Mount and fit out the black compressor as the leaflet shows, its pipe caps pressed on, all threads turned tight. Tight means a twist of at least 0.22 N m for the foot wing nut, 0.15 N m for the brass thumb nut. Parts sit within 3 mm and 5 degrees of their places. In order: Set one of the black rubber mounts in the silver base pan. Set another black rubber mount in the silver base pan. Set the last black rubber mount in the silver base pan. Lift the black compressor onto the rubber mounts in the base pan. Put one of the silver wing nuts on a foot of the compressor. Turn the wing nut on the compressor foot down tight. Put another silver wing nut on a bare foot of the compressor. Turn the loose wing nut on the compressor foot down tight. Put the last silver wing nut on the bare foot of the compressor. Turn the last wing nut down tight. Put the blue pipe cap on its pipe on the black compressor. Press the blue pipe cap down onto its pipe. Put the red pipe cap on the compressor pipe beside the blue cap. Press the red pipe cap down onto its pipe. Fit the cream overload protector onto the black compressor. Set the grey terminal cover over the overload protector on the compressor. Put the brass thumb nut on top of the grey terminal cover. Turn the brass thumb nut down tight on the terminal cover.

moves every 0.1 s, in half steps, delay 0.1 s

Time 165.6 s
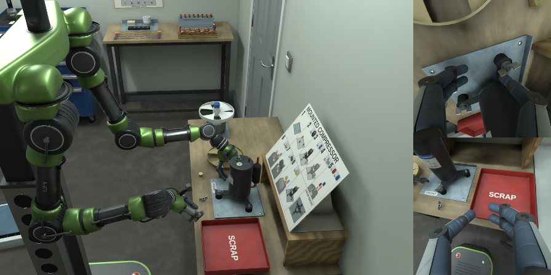C536 R493761491566571524534500406022t500480645i512519647m488519647e377734453 L531790571521594475594473477056t500540646i512467646m488467646e419733571

Lt500484498
Lt500484498
Lt500483497
L492500509t500483497
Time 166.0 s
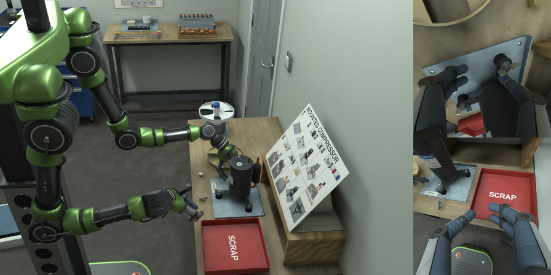C536 R493761491566571524534500406022t500480645i512519647m488519647e377734453 L531790571521594475594473477054t500539646i512467646m488467646e419733572

R498504514499500504500 L499496499t500482497
R501510531496498513500 L504490487t500488498i500502500m500502500
R505520559494496524500 L498472490503500500500t500488499i500510500m500511500
R512528582491494533500 L487452499506504500500t500498500i500502500m500502500
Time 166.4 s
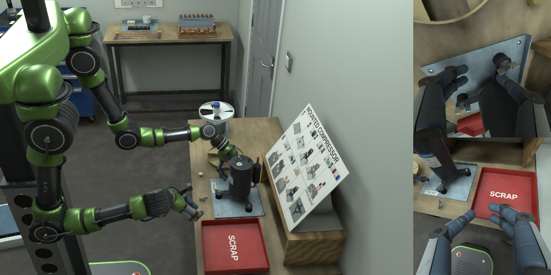C536 R493762494563574524535500406022t500480645i512519647m488519647e381735453 L532789570521595475594473477045t500530645i512468646m488468646e419733571

R515532601492494541500 L464430516514512499500t500489497i500510498m500510498
R518530613490494546500 L443418526524522500500t500476491i500519494m500519494
R519526618490494546500 L425410531531528499500t500498501i500504501m500504501
R517524622490494546500 L418406530534530499500t500500502i500501501m500501501
